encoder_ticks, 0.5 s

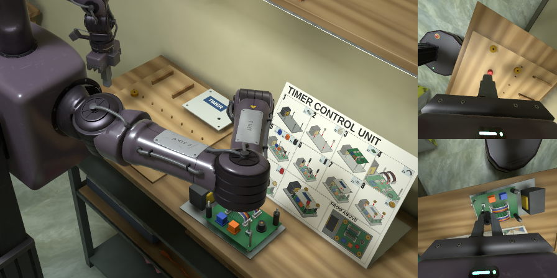R joints 108 82 -120 121 -78 -4 -41, 359 -357 147, 0 0 -100, 20 98 0, 15. L joints 109 49 -127 107 -65 6 -108, 453 251 137, 0 -1 -100, 96 29 0, 0. Torso joints 762. Base. Camera -508 -1026 1307, 55 50 -66, 67 -74 0
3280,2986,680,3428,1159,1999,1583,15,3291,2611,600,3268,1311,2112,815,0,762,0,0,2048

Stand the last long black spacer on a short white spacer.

3269,3096,688,3417,1142,1970,1470,0,3290,2609,600,3265,1312,2112,815,0,762,0,0,2048
